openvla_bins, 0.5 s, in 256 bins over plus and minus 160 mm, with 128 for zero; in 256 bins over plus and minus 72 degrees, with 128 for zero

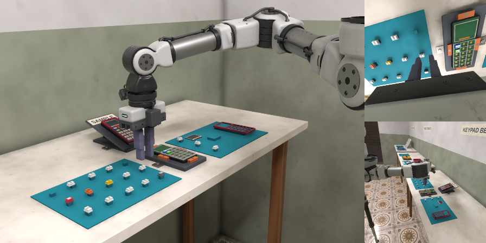R -91 76 923, 2 96 29, 64 -23 73, 20. Base. Camera 386, -1 -96 -29

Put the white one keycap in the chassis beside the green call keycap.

125 144 129 128 128 128 47 128 128 128
